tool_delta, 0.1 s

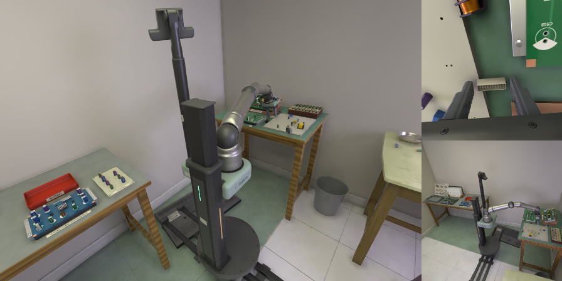R 458 590 1458, 29 96 3, -68 18 71, 50. Base. Camera 607, -4 47 88, 100 8 0

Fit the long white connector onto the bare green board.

R501501503500500500500 B500500500
